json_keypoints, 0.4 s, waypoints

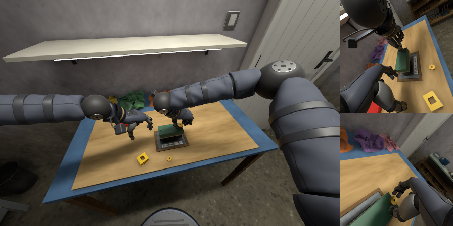R 509 -70 122, 0 0 -100, 55 -84 0, 29, tips 15 25 124, 24 68 126, 6 68 125, -10 40 66, -22 40 59. L 450 114 145, 0 0 -100, -65 76 0, 71, tips 15 -4 125, 24 -89 126, 6 -89 125, -10 -40 66, -21 -39 60. Base. Head -2 43. Camera 132 -3 557, 73 -2 -69, -3 -100 0
{"right": {"points": [508.5, -70.4, 241.6, 495.6, -49.7, 121.6, 522.3, -90.6, 121.6], "thumb": [15.2, 24.5, 123.9], "index": [23.7, 68.5, 125.8], "middle": [6.4, 68.2, 124.8], "ring": [-9.8, 40.4, 66.0], "little": [-21.6, 39.6, 59.4]}, "left": {"points": [450.6, 114.6, 265.0, 420.7, 148.9, 145.1, 479.4, 80.0, 144.9], "thumb": [14.7, -3.8, 124.8], "index": [23.7, -89.3, 125.6], "middle": [5.9, -89.4, 125.2], "ring": [-9.7, -40.0, 65.8], "little": [-21.1, -39.5, 59.9]}, "base": [0.0, 0.0, 0.000], "head": [-0.033, 0.755]}

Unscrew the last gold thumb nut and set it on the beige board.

{"right": {"points": [508.9, -69.7, 241.2, 498.9, -53.8, 121.1, 519.9, -85.5, 121.2], "thumb": [15.2, 28.6, 124.9], "index": [23.7, 60.1, 124.8], "middle": [6.4, 62.4, 125.2], "ring": [-9.8, 40.3, 65.5], "little": [-21.2, 39.6, 58.7]}, "left": {"points": [451.0, 115.1, 264.6, 421.0, 149.3, 144.7, 479.7, 80.5, 144.5], "thumb": [14.7, -3.9, 124.9], "index": [23.7, -89.5, 125.6], "middle": [5.9, -89.6, 125.2], "ring": [-9.7, -39.9, 65.7], "little": [-21.7, -39.5, 59.4]}}
